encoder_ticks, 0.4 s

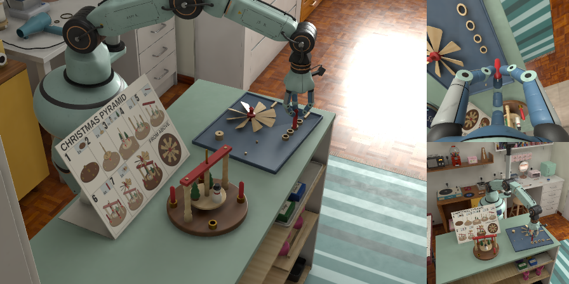R joints -12 56 49 -1 69 70, 654 138 144, 0 1 -100, 52 -85 0, 9, tips 0 -12 146, 10 6 146, -11 6 146. Torso joints 300. Base. Camera 1097 -1313 1114, -36 72 -59, 89 45 0
1915,2680,2608,2036,2833,2848,9,0,-12,146,10,6,146,-11,6,146,300,0,0,2048

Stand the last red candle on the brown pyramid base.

2020,2662,2615,2049,2843,2745,0,0,-4,141,-2,-1,139,2,-1,138,300,0,0,2048
